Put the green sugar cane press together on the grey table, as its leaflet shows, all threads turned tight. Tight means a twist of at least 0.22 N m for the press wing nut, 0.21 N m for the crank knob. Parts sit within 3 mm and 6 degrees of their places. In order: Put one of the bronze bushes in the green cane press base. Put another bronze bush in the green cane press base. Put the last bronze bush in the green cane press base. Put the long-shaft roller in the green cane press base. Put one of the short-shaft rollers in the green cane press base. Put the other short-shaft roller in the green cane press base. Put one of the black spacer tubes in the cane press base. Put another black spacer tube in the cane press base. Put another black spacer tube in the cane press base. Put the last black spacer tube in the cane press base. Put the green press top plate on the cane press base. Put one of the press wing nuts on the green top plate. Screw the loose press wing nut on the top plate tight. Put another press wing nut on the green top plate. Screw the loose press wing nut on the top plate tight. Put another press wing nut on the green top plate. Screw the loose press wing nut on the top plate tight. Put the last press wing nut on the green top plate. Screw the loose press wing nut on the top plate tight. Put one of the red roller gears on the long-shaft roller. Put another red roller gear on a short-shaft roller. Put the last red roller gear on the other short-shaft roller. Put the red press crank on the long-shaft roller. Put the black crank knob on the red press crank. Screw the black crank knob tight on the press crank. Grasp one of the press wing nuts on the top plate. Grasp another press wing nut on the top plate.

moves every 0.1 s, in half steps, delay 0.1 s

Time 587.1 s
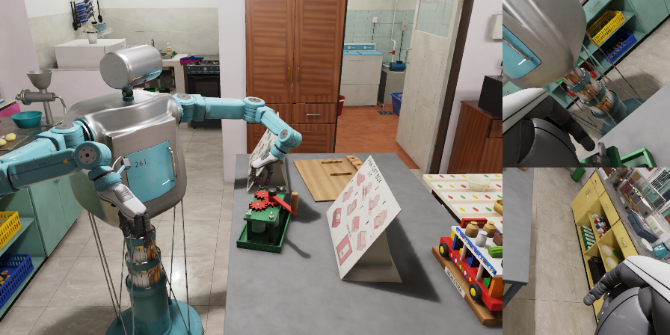C524 R427639458500600500578500438041t515508624i515585626m506543574e336607471 L509677607500600500600500503009t515470624i515437625m506456575e502619664

L500502500500538500500
L499500498500548500500
L500500500500550500500
L500500500500552500500
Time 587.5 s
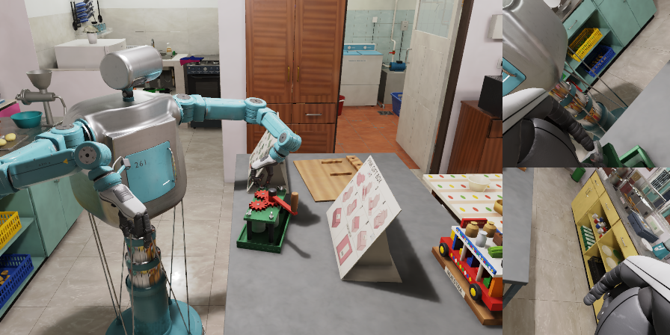C524 R427639458500600500578500438041t515508624i515585626m506543574e336607471 L509678607500600500598500480009t516470624i515437625m506456575e503618660

L500500500502552499500t498500500
L500500500502552499500e507496471
L501500502500552500500t494499500e506482478
L501500504500552500500t491499500i501503500e507472479
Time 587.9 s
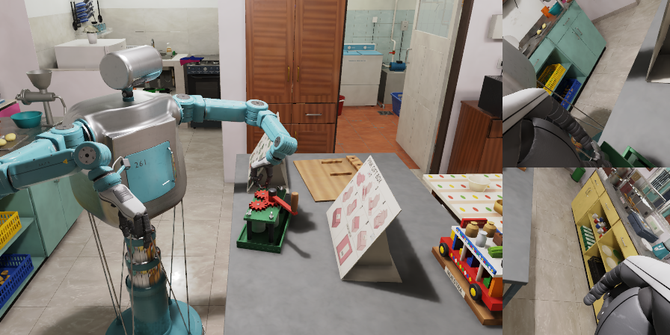C524 R427639457500600500578500438041t515508624i515585626m506543574e336607471 L509678606500600500584500445010t522470625i515434626m506456575e505619654

L504500505502550499500e507468479
L501500502500488500500t487500499i501504499e498508507
Lt486501499i501505499
Lt484501499i501505499
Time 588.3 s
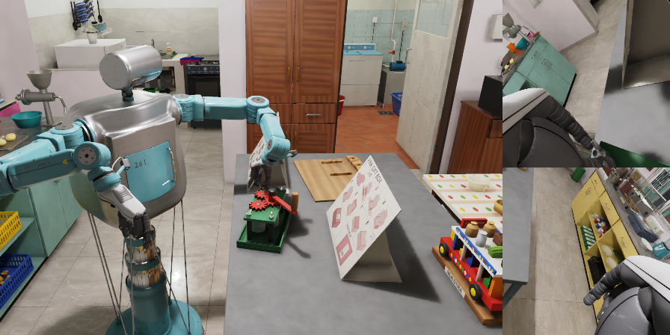C524 R427639457500600500578500438041t515508624i515585626m506543574e336607471 L509678606500600500572500430010t524470625i515434626m506456575e505616651

L499500498t485499498
Lt484498498i501505499
Lt483498498
L499500498500500500500t482501498i501502499
